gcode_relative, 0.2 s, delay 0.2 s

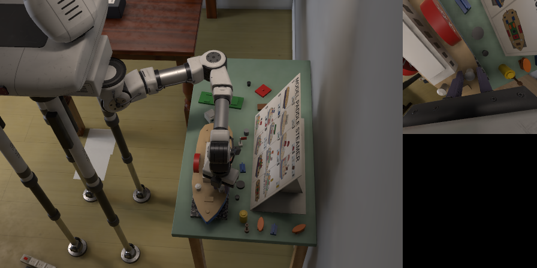R 620 -215 83, -1 1 -100, 94 -34 -1, 31. Base. Camera 736 -1012 1528, -12 57 -81, 99 10 -7

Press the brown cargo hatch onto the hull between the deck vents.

G91 G1 X3.7 Y11.8 Z29.9 A-0.3 B-0.3 C1.0 S30.8
